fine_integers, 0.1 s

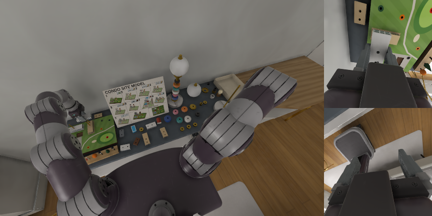R 139 -389 139, 1 -1 -100, -26 -97 1, 94. L 580 337 140, 1 0 -100, -100 0 -1, 35. Base. Camera 9 -24 874, 52 -19 -83, -34 -94 0
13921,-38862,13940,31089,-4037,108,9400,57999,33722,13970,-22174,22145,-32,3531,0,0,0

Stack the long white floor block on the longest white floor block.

13923,-39023,13864,31100,-4037,111,9400,58004,33552,14037,-22179,22148,-35,2530,-2,541,2
